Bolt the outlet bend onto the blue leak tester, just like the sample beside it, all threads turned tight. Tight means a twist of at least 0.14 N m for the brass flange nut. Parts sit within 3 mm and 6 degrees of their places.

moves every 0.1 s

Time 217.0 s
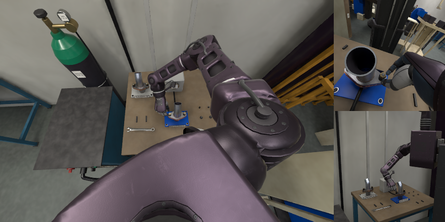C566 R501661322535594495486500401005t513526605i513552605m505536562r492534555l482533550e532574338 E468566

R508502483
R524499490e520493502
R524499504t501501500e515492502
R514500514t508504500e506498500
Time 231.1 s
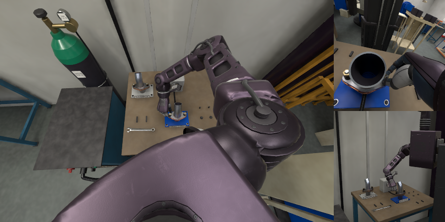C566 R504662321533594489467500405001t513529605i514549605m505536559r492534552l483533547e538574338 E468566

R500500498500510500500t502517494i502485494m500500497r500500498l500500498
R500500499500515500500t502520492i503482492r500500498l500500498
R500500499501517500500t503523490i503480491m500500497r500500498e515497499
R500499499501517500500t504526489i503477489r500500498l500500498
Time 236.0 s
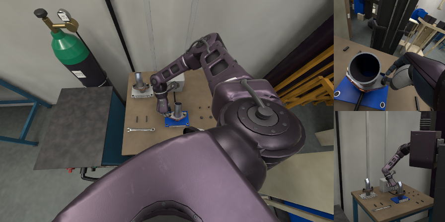C566 R504660321534594495486500401000t514532603i513551605m505537562r492534556l482533550e534573339 E468566

Rt498491502
Rt497490502
Rt497489503
R505503503t497488503
R511501506t499497501
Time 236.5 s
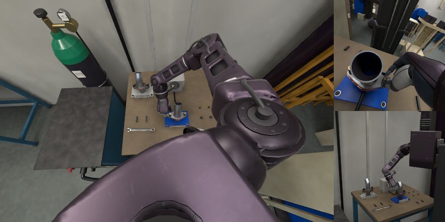C566 R505661322534594495486500401009t512522605i513552605m505537562r492534556l482533551e535573338 E468566

R505499507t501503499
R487499506t501505499
R477499498e481502500
R479500487i499498500e485499501
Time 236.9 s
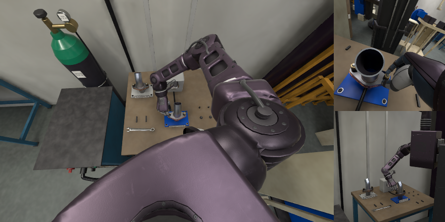C566 R502660324534594495486500401006t512526604i514552605m505537562r492534556l482533551e531574339 E468566

R497502482e501498501
R517500486
R525499498500501500500
R521500510
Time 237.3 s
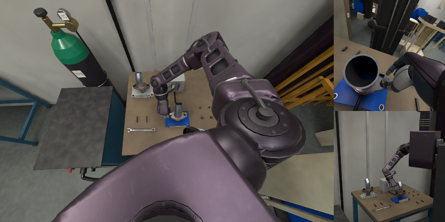C566 R506660320534594495485500401009t508523605i513552606m505537562r492534556l482533551e537572338 E468566

R504502514t506504500
R481500513t502502500
R473499501
R479499487
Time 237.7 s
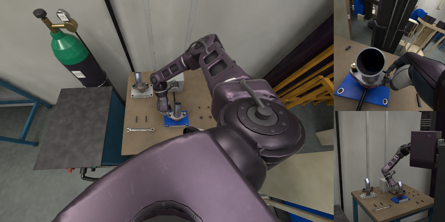C566 R502661324534594494485500401007t513527605i513557607m505537562r492534556l482533551e532574339 E468566

R497500482i500494498
R518500486i500498499e516495501
R525500498e518494501
R521501510i500501500e511497500
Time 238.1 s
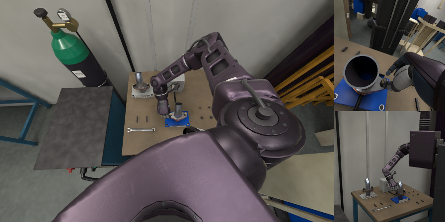C566 R506660320534594495485500401008t508524605i513551605m505537562r492534556l482533551e537572338 E468566

R504502514t506504500e497502500
R482500513t502501500
R474500501t500500499
R478500487t499500500i499499500
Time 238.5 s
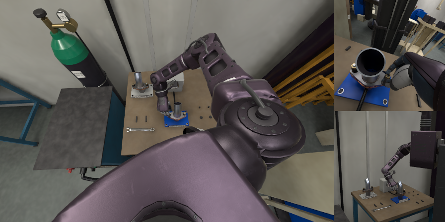C566 R502660324534594494485499401005t513527604i514552605m505537562r492534556l482533551e531573339 E468566

R496502482
R517500486
R525499498
R521500510t505502500
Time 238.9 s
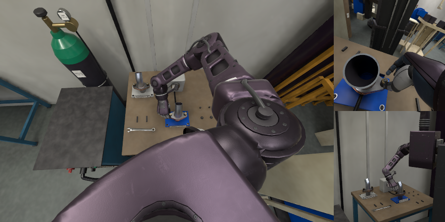C566 R506661319534594495485500401010t506522605i513552605m505537562r492534556l482533551e537572338 E468566

R504500515500500500500t509506499
R482499513t503502499e481502500
R474500500t500501500e478502500
R478500487t499499500
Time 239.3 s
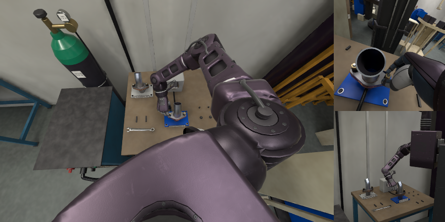C566 R502661324534594495485500401007t514527604i513557606m505537562r492534556l482533551e531574339 E468566

R496501483i500495499
R518500487
R525499498
R521499510t504503500
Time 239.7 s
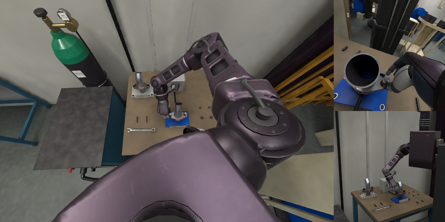C566 R506661319534594495485500401009t508522604i513552605m505537562r492534556l482533551e537573338 E468566

R503500515t506506500
R481500512t502502500
R474500500e478503500
R478500487t499499500i499499500
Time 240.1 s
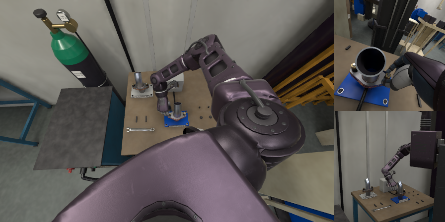C566 R502661324534594495485500401007t513527604i513557606m505537562r492534556l482533551e531574339 E468566

R496500483i500495499
R517500486
R525499498
R521499510t505503500
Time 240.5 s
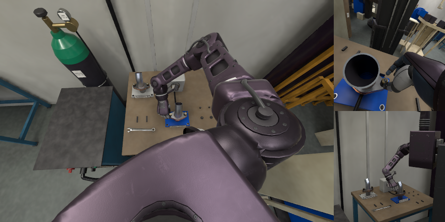C566 R506661319534594495485500401010t507522605i513552605m505537562r492534556l482533551e536573338 E468566

R504500515t508506500
R482500513t502502500
R474500500e478503500
R478500487
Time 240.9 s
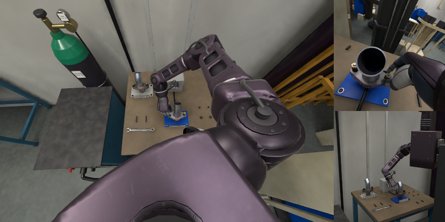C566 R504661324535594494485500401007t513527605i514557606m505537562r492534556l482533551e531574338 E468566

R496500483
R517500486
R525499497
R521499510
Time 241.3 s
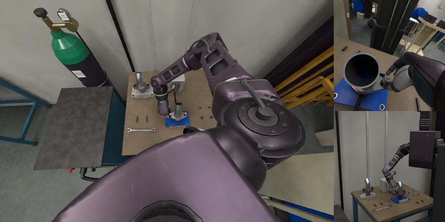C566 R506661319534594495485500401010t507522605i513552605m505537562r492534556l482533551e537573338 E468566

R503500515t507506499
R481500513t502502499
R474500500e478503500
R479499487t499499500
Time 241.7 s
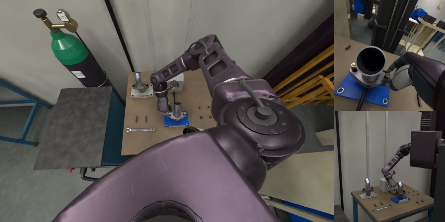C566 R502661324534594495485500401007t513527604i513557606m505537562r492534556l482533551e531574339 E468566

R496500483
R517500486
R525499497
R521499510
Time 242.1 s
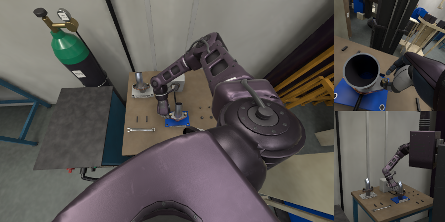C566 R506661319534594495485500401010t507521604i513552605m505537562r492534556l482533551e536572338 E468566

R504500515t508506500
R482500513t503503500
R474500501t501501500e478503500
R478500487t499500500
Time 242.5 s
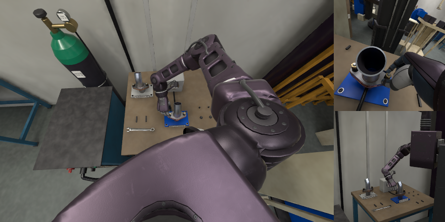C566 R502661324534594495485500401007t514527604i513557606m505537562r492534556l482533551e531574339 E468566

R496500483
R517500486
R521499495
R509499503
